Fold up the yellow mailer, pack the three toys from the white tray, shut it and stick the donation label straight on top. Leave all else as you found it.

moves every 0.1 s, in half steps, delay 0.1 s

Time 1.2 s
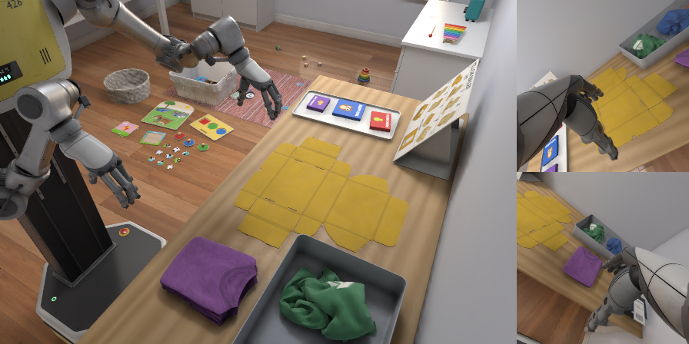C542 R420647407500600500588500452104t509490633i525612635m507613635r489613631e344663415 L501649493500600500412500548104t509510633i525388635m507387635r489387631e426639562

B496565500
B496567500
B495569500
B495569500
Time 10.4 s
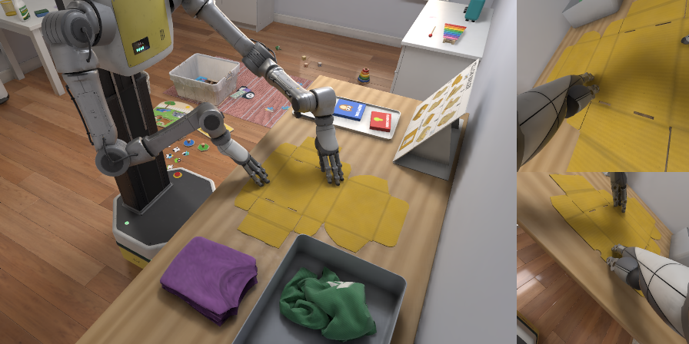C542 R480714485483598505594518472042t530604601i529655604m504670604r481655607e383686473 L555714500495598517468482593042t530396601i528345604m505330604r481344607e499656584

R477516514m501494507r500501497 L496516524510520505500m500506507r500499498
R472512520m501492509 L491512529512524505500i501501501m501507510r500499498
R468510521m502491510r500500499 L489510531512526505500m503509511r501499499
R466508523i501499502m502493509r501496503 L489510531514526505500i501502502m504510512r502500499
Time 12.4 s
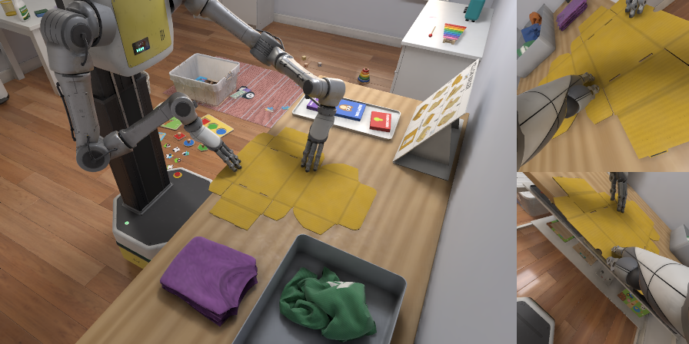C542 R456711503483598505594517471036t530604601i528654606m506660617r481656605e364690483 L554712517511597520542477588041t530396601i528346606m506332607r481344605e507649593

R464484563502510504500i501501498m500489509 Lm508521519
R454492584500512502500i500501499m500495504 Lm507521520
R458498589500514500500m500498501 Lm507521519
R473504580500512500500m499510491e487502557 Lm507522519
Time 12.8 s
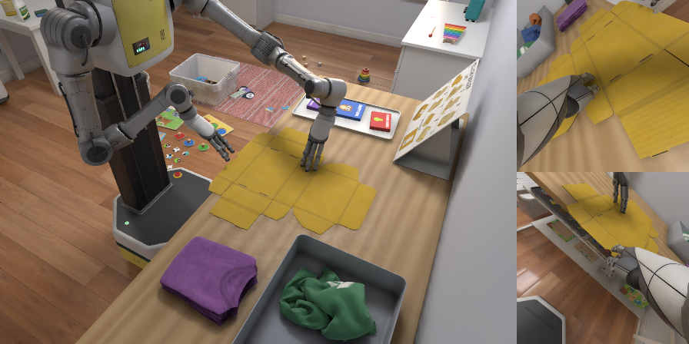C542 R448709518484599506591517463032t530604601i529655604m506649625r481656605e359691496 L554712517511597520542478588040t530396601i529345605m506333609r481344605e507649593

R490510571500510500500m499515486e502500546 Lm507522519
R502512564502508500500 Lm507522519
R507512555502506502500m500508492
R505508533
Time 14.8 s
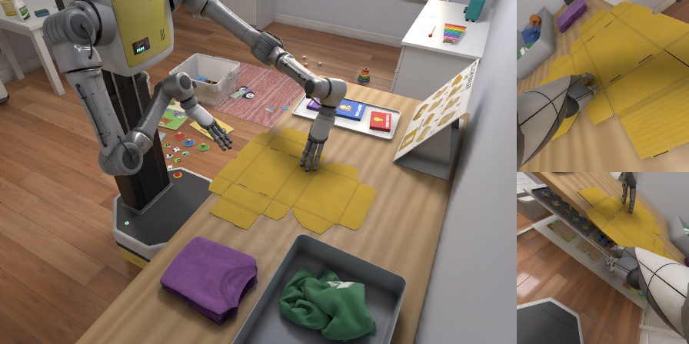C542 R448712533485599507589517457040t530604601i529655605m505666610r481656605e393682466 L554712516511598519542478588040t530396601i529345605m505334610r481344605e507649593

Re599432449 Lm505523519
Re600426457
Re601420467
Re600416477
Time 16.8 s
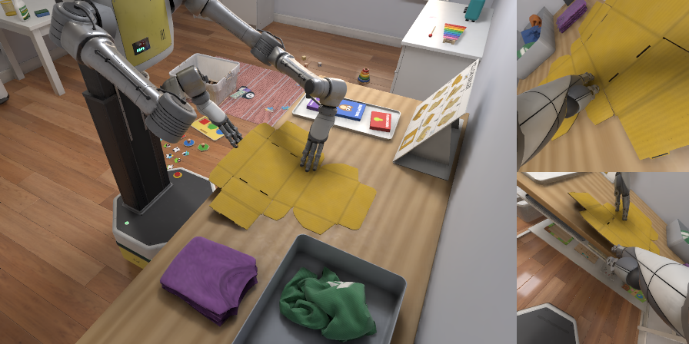C542 R461699527482598510588520457038t530604601i529655605m505661615r481656605e445627446 L554712516511598519542478588040t530396601i529345605m504334610r481344605e507649593

R536412479502500504500m499506493 Lm506522519
R544414474501500506500m499506493
R549420470501500506500m499507492 Lm506523519
R555424467501500506500 Lm507522519
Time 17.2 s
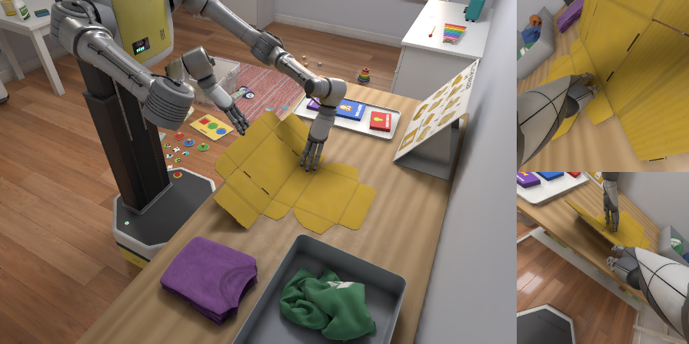C542 R469681522479597511587523457039t530604601i529655605m505664612r481656605e446612441 L554712516511598519542478588040t530396601i529345605m504334610r481344605e507649593

R559430465m499506493e493424471
R565434464504500504500e486442473
R568440462503500506500e486456479
R570448460m500502497 Lm506523519
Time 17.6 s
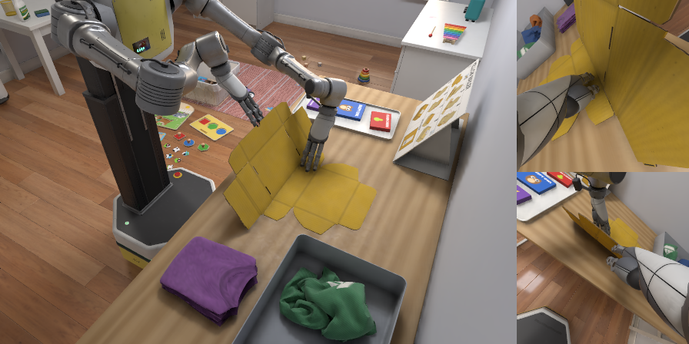C542 R482668515475596512586528457041t530604601i529655605m504668607r481656605e444600435 L554712516510598519542478588040t530396601i529345605m505334610r481344605e507649593

R572454458502500504500
R568464460m500501498
R561472463502500500500m501500500
R551482470502500500500
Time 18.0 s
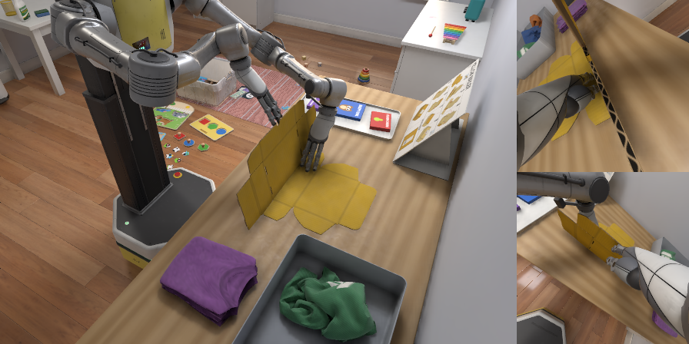C542 R496660507472595514585531458041t530604601i529655605m504667608r481656605e442594433 L554712516511598519542478588040t530396601i529345605m505335610r481344605e507649593

R542486476
R525492486m500500499 Lm506522519
R510496495498500500500m500500499
Rm500501499
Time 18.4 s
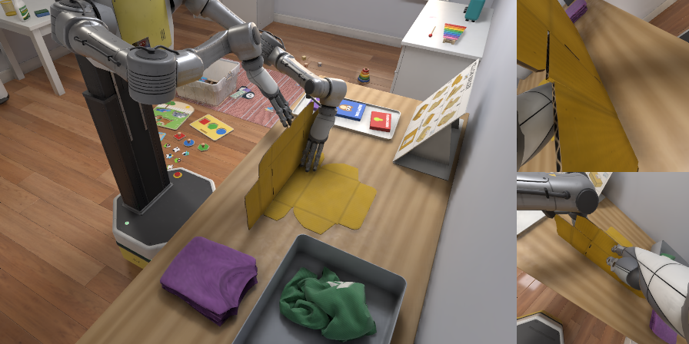C542 R502658503472595514585532458040t530604601i529655605m505666609r481656605e442592433 L554712516511598519542478588040t530396601i529345605m505335610r481344605e507649593

Rm500500501
R498500502500502498500
R474508522500508498500m500501499
R441520549498514496500m500502498e515516515
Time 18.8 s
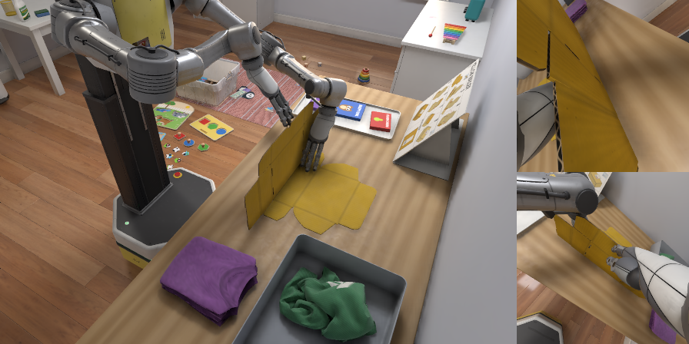C542 R501658504472595514585531457039t530604601i529655605m505665611r481656605e443592434 L554712516510598520542478588040t530396601i529345605m505334610r481344605e507649593

R422534565496516496500m500502497
R422544567496518496500m500502498
R428554566498518498500
R432564562498520498500
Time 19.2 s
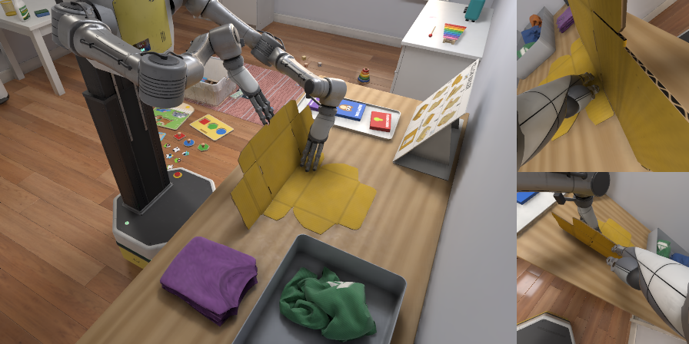C542 R486666517478596516580527446040t530604601i529655605m505667609r481656605e446598438 L554712516511598519542478588040t530396601i529345605m505334610r481344605e507650594

R437572557496520498500
R443580551496516496500m500499500
R450586546496512496500e513572553 L492506503m505523520
R452588540496512496500m500499501 L488486495
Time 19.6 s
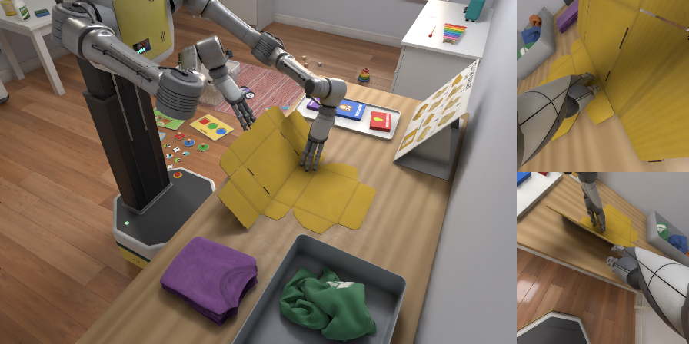C542 R474681528483597516573523436040t530604601i529655605m505666609r481656605e452613448 L554712516511598519543478588040t530396601i529345605m505334610r481344605e507650594

R452566542493510493500 L486460497
R452536546489506489500 L489436509512500497500m503519514
R474484546487504489500e532500565 L501424538504494498500m501510506
R503438538489502491500e553424561 L512428567496486502500m496487490
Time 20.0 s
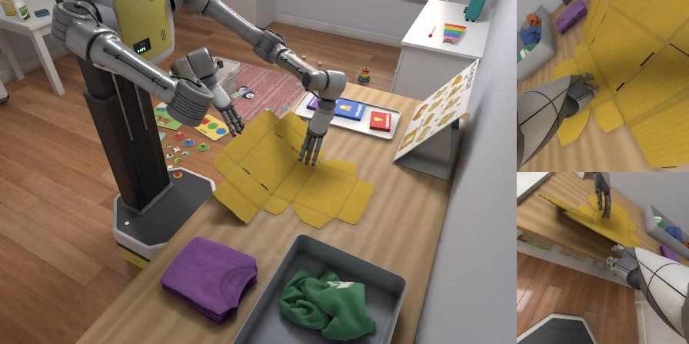C542 R465692538491599510570514430040t530604601i529655605m505666610r481656605e456626465 L553700518511596524541474587027t530396601i529345605m510359631r481344605e509646598

R529416517494496495500e548378524 L524446588490482505500m495480485
R541416496502492504500e522388482 L534460591487478507500
R540436473507490511500e493428443 L538480570492480505500m498490491
R536460459511488513500e476456428 L539498540494482503500m499494493
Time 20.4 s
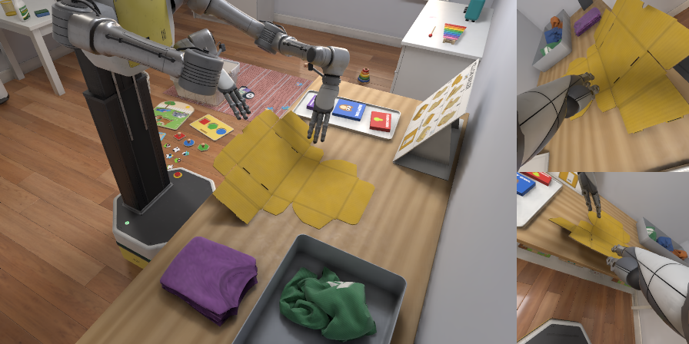C542 R471677539490599509572513432040t530604601i529655605m505666610r481656605e462609468 L558692534506598517530482594037t530396601i529345605m505340616r481344605e509646612

R532474453513488515500e469466423 L538510523496484502500
R530478454515488515500 L538514521496484502500
R530484456515488515500 L540518522496484500500
R530490456513488515500 L543522518496484500500
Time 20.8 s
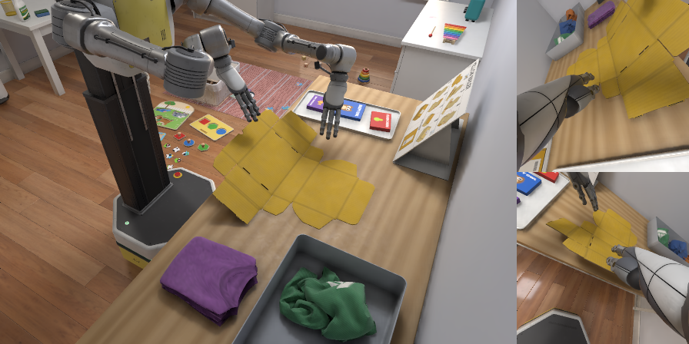C542 R478672530478596516575527440040t530604601i529655605m505666610r481656605e457601453 L566694539502599514519486597040t530395601i529345605m505335610r481344605e509645615

R530490454513488515500e463500446 L543524514496484500500
R528492452513488515500e462508450 L543524510494484499500
R526504454513486515500e467506459 L537524507496488498500
R524518458511486515500 L528524502498490498500
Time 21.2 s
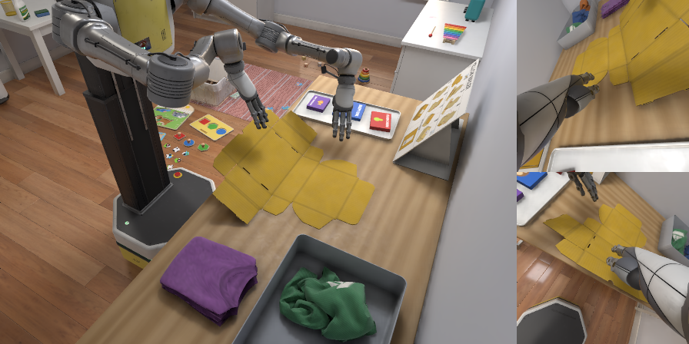C542 R485671520463590523576543452040t530604601i529655605m505666610r481656605e448600440 L577700542500599510507490599040t530396601i529345605m505335610r481344605e510645611

R522526460511486517500 L522524500498490498500
R522528460509488517500 L522524498498492498500
R509534471507490513500 L521530490498492498500
R491542485505492507500 L516540481500494498500
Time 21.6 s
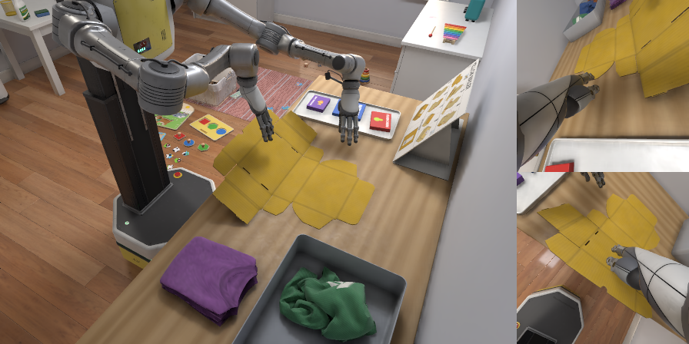C542 R489677513450583524574555462040t530604601i529655605m505666610r481656605e445603436 L582706542499600509501491600040t530396601i529345605m505335610r481344605e511644606

R476550498500492496500 L506532482500496498500
R467550505493492485500
R463550509490492477500
R465550509490492475500
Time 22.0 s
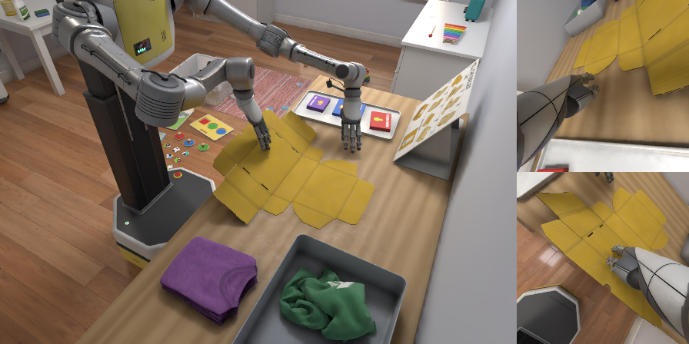C542 R484688513456588519581548466040t530604601i529655605m505666610r481656605e442610435 L584711539500600509499491600040t530396601i529345605m505335610r481344605e511644601

R467554507490492475500 L496498502500500500500
R469556505490492473500 L498498500
R474556502490492473500e480554502
R476558500490492473500e480552504
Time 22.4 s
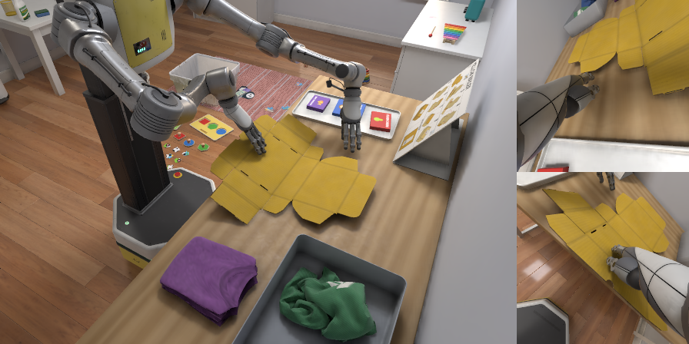C542 R479700513472596510590529468040t530604601i529655605m505666610r481656605e438622435 L584711540499600509499491600040t530396601i529345605m505335610r481344605e511644601

R480558498491492471500
R482560498491492471500
R484556497492492475500
R488552497494492479500
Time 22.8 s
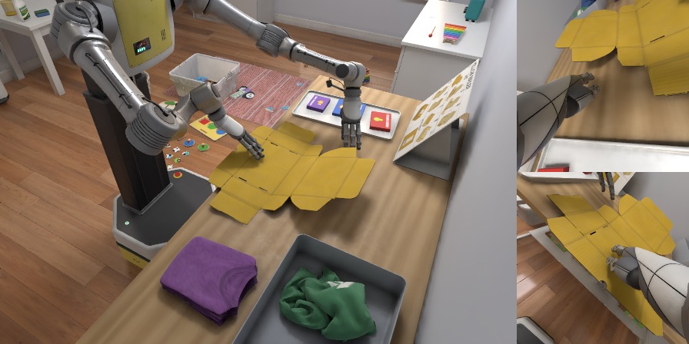C542 R476711513489599503595511472040t530604601i529655605m505666610r481656605e434631436 L584711540500600509499491600040t530396601i529345605m505335610r481344605e511644601

R492542497497496486500e482532504
R494534499499498492500e490520505
R496528498499498494500e492516503
R496530498e492516503
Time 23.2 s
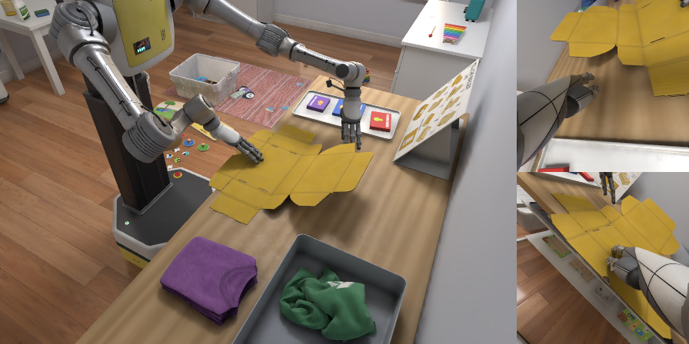C542 R476719512501600500597499475041t531605601i529655604m504669606r481657605e430639438 L584711540500600509499491600040t530396601i529345605m505335610r481344605e511643601

R498524498
Rm501496505
Rm501495506
Rm501494507r500498502
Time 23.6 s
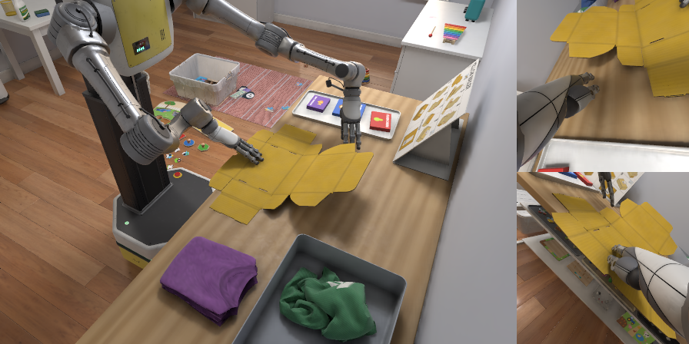C542 R476720512504600499597495475039t531607598i529656603m504670605r481658604e429641438 L583711540500600509499491600040t530396601i529345605m505335610r481344605e511643600

R498514498503500510500t499496505i501499501m501493508
Rr500498502
Rt499495506i501498501m501493508r500498503
Rt499495505i500498502m501493509 L498496500
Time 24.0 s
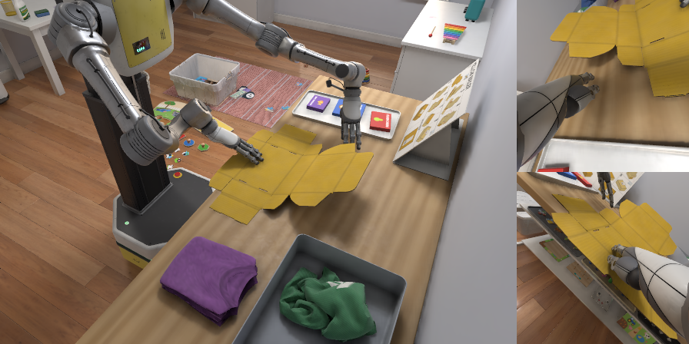C542 R476720512505600499597494475039t531608598i529656604m504669605r481657604e428642438 L583711540500600509499491600040t530396601i529345605m505335610r481344605e511643600

Rt499495506m501492509
Rt498494507i500498503m501491510r500498502
Rm502490511r500499501
Rt498493508r500499501
Rt498493508m502490511r500498502 L489500493498498500500
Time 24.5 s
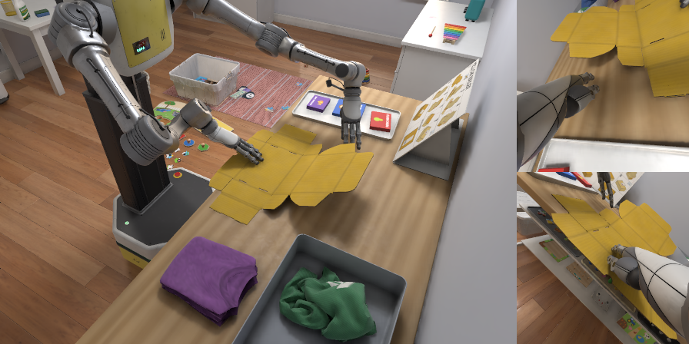C542 R476720512506600499597494475039t531607598i529655605m504668606r481657605e428642438 L583710540500600509499491600040t530396601i529345605m505335610r481344605e511643601

Rt498492509i500499501 L470504475494496499500
R496514498m502489512r500498502 L457508460494494499500
Rm502489512 L454506448
Rm502488513 L455502442498500500500
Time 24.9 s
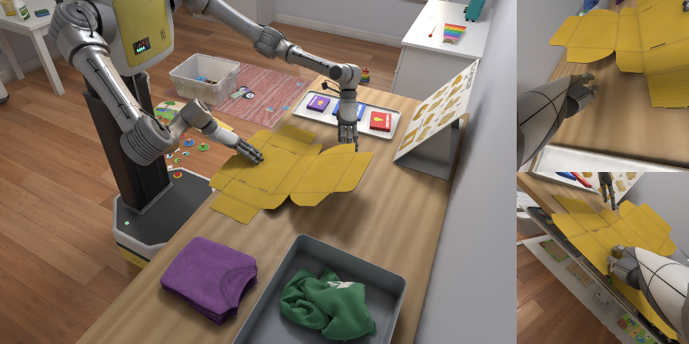C542 R476720512506600499597494475039t531606599i529654605m504668607r481656605e428642438 L579711535500600506496494600040t530396601i529345605m505335610r481344605e508648603

Rm502488513 L453500442
Rm502487514r501498502 L452494450500506500500
L456482456502512500500
Ri501500500m504487514r501499501 L463470465502518500500
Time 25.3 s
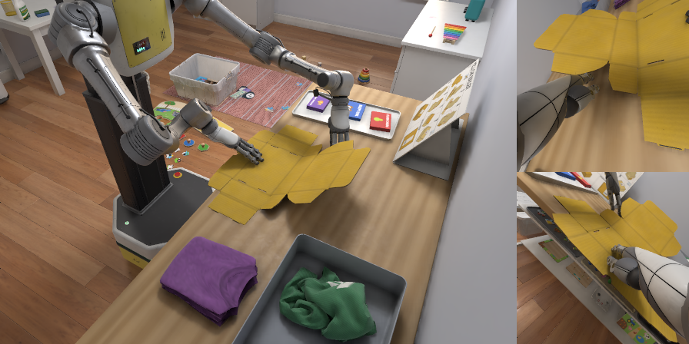C542 R476720512506600499597494475039t531606599i529654605m503667608r480656606e428642438 L570712524500600506497494600039t530396601i528346606m505335610r481344605e505653601

Rr501499501 L478464482502520500500i501499498
L488462495504522500500
Rm505485514 L494460501504522500500
L494460501504522500500i499500500
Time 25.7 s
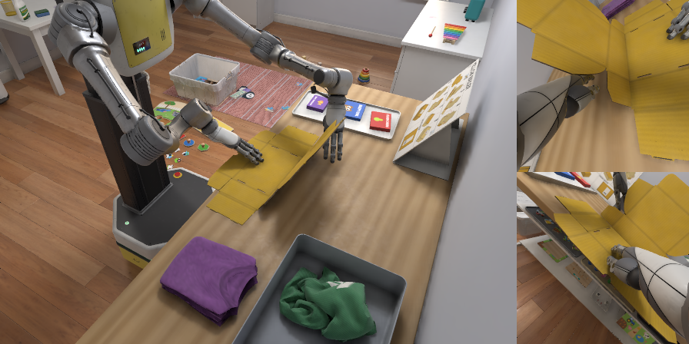C542 R477720512506600499596494474040t531606600i529654605m503668608r480656606e428642438 L565706520501600507511493599040t530396601i529345604m505335610r481344605e506651600

Rt498493508i499501499r502499502 L490462505502522500500i500499500
Rm506484516 L483462507502522500500
Rr502499502 L481464508502522500500
Rt498492509m505484516 L475468510504522498500i500501501
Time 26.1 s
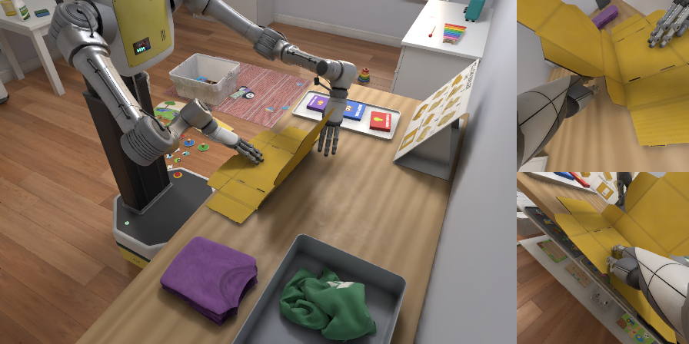C542 R476720512506600499596494474040t531606600i529655604m504667608r482656606e428642438 L562698521503600509528491595040t530396601i529344604m505335610r481344605e509646601

Rr501500500 L457470510508526497500
Rt498491509r501499501 L443478507512526497500
Rm506483516r500499501 L436496496510514497500
Rt498491509r500500499 L439514487506504499500
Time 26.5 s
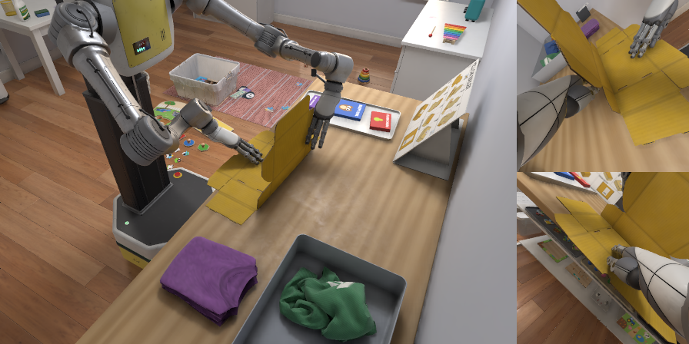C542 R477720512506600499596494474040t531605600i529655604m504667609r482656606e428642438 L553693523507599514544485589041t530396602i529345605m505335610r481344605e509647604

Rt497490511 L451524484
Rt498492509m506482517 L465528485t500499498
Rt497489512r499500500 L473530488t500498498
Rt498493508 L481524490
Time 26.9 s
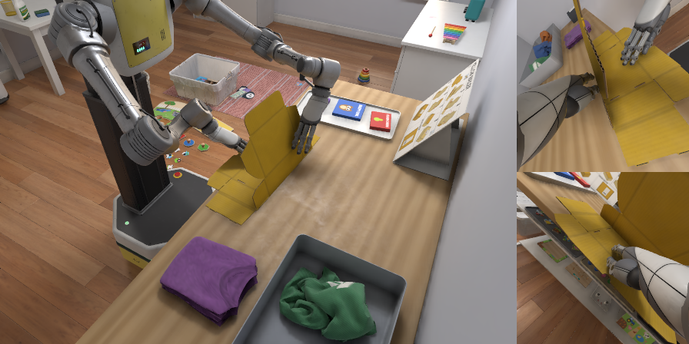C542 R477720512506600499596494474041t530604600i529655604m504667609r482656605e428642438 L544698520507599515544483588040t530396601i529345605m505335610r481344605e506651604

Rt497489512 L491514493
Rt499496505 Lt501497497
Rt498491510m507482517 Lt501496495
Rt499498503 L498500498502500498500t501495494
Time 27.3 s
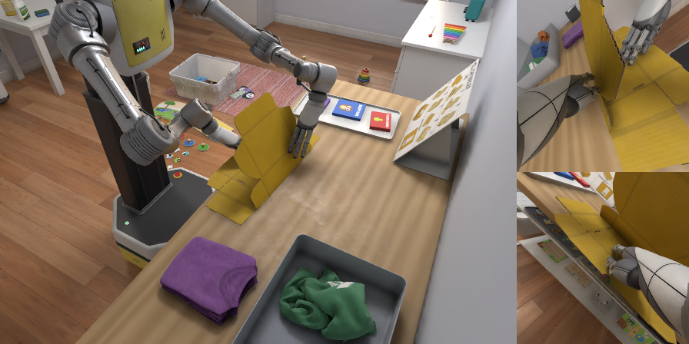C542 R477720512506600499596494474041t530604601i529655604m504666609r481656605e428642438 L543700519507599515544484588043t530398605i529345605m505335610r481344605e505652604

Rt498493508m507481517 L495500493504502496500
Rt500499502 L485500483511510493500t501496496
Rt499496505 L476498480517512491500t502494493
Rt499497504m507481517 L468494495517508491500t502493491
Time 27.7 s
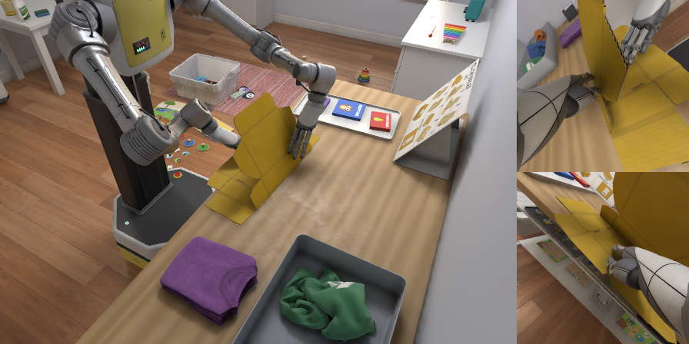C542 R477720512507600499596493474041t530604600i529655604m504666610r481656605e428642438 L542700518509598518546480586044t529400606i529345605m505335610r481344605e506651602

Rt500499502 L463490515515502491500t502491490
Rt500499501m508481517 L460486525513500491500t503490488
Rt500501500 L464488525511500493500t502492490i503500500
Rt501503497 L476504520t500499500i504501501
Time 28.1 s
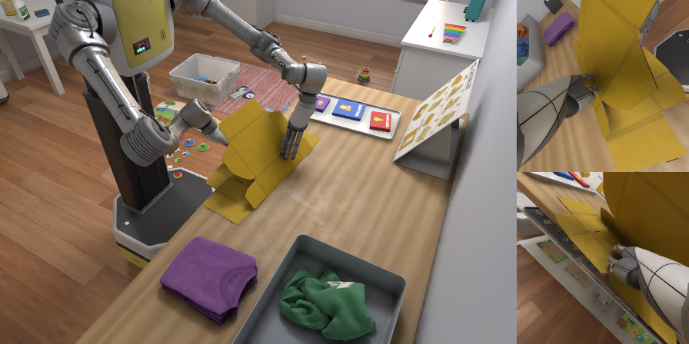C542 R476720512507600499596493474040t531605600i529655604m505666609r481656605e428642438 L536698520516595527547468582039t531394600i524344604m505335610r481344605e506652603

Rt501503496m506480517 L483518515t499502503i508501501
Rt500501499m506480518 L485524513t499503504i511502502
Rt499498502 L485524513i513503503
Rt499497504 Li515503504
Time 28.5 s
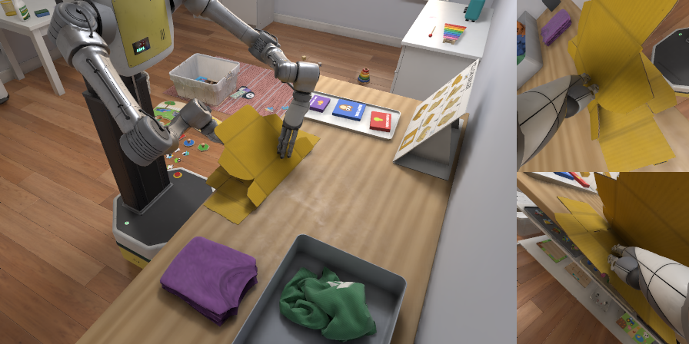C542 R476720512507600499596493473037t531608597i529655604m505666609r481656605e428642438 L532700523516595528545468584040t531395600i519343601m503334609r481344605e504654607

L498508502506508501500i516503504m502501501
L521492486504510500500i517503504m503501502
Rt499498502m505479519 L541488471500508502500i517504505
L552506462487506509500i513505505
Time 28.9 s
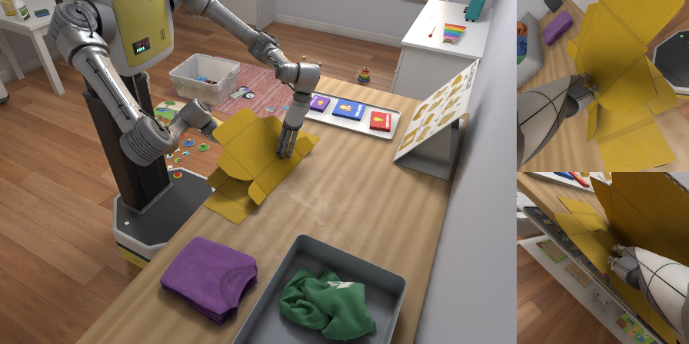C542 R476720512507600499596493473039t531606599i529655604m505666609r481656605e428642438 L534699521514595526546470584041t530395601i529344603m505334610r481344605e505652604

Rt499498503 L558520459481506510500m499501500
L566516462485504507500i504503502m499500499
Rt499498503 L577506469490502503500i501501501m499500499
Rm505479519 L592506484494500501500i499500500
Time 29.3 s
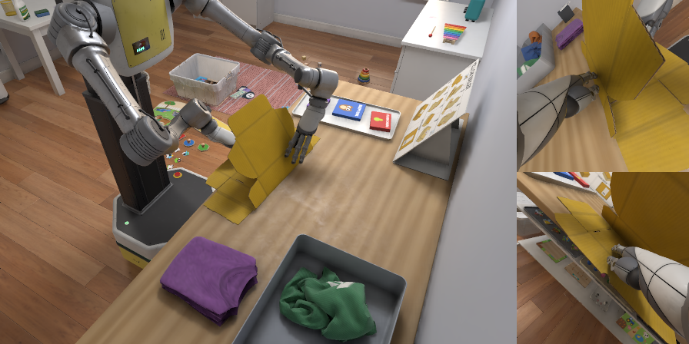C542 R476720512507600499596493473039t531606600i529655604m505666610r481656605e428642438 L547702512508598516550482585038t530395601i539348607m505335610r481344605e508647593

Rt499496504 L598510507494500501500i495499499
Rt499497504 L591508538496498500500i492498498
L579504565496496498500i492497498
Rm505479518 L571500587498496498500i494498499
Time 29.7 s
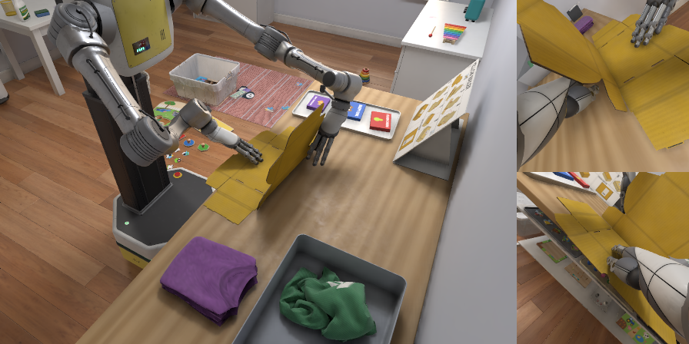C542 R476720512507600499596493474039t531605600i529655604m505666610r481656605e428642438 L565704516506599513549486586039t530395601i533347605m505335610r481344605e512638584

L564498594498496498500
Rt500498502 L556496595500494498500
Rt499497503 L538492592502494498500
L503480583506494497500
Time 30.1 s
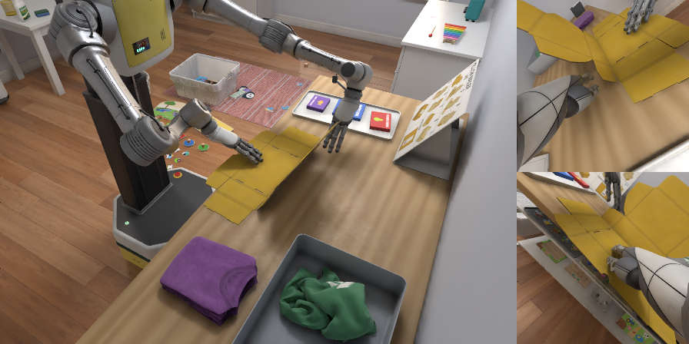C542 R476720512507600499596493474039t531605601i529655604m505665610r481656605e428642438 L578704535506599512546486588040t530395601i529345605m505335610r481344605e515634592

Rm505479517 L467472573508494497500e491532622
L441464573510492495500
Rt499498502m505480517 L426460570510492497500
Rm505479518 L413466551512490497500
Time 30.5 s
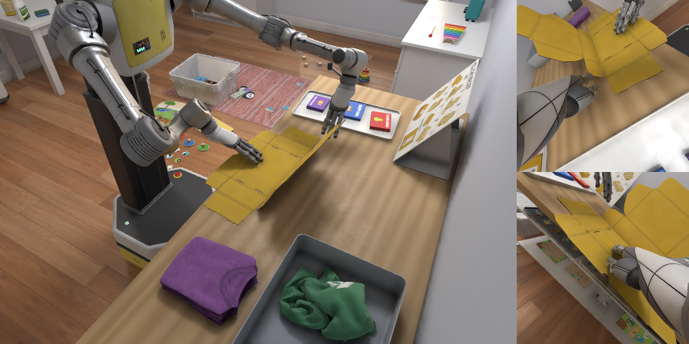C542 R476720512507600499596493474040t530605601i529655604m505665610r481656605e428642438 L573699549509598517542481589040t530395601i529345605m505335610r481344605e513640613

L408476524512488497500
Rt499497504 L401488489514486497500
Rt499498503 L397496465516486497500
Rt500499502 L406504450516486497500
